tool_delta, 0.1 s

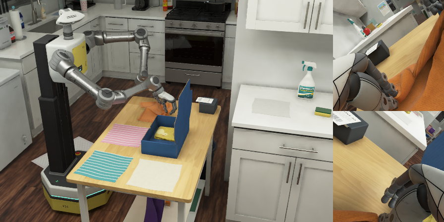R 18 1157 2294, -1 100 0, 97 1 -25, 19, tips 16 33 135, 25 68 136, 6 68 135, -11 68 132. L -32 1212 2531, 30 95 -8, -92 31 24, 0, tips 17 -40 135, 26 -54 136, 8 -54 137, -11 -51 131. Base. Camera 1245, 0 45 89, 100 0 0

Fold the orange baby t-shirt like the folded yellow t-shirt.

R500499501t500500500i500501500m500500500r500500500 L500500500t502487496i498507497m499506497r500500500 B500500500
